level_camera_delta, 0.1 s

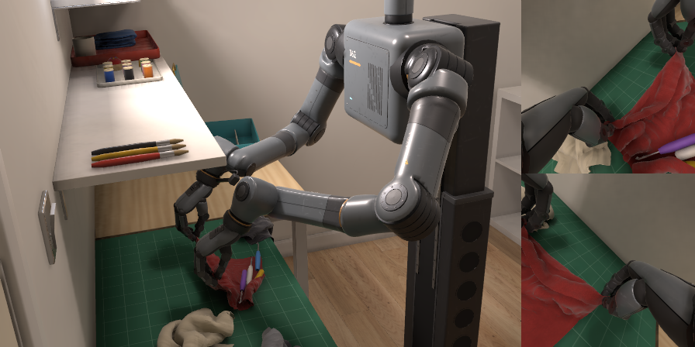R -210 710 1350, 5 100 3, -91 6 -42, 0, tips 17 46 121, 25 58 124, 6 53 123, -13 52 121. L -142 712 1148, 4 100 1, 99 -4 10, 0, tips 16 -44 121, 24 -58 124, 6 -57 123, -13 -53 121. Base. Camera 1581, -2 38 93, 100 6 0

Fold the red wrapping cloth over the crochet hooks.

R485505497501500497500t502511496i499489496m500499499r500500500 L481502495501501497500t502490496i499511496m500503499r500500500 B500500500
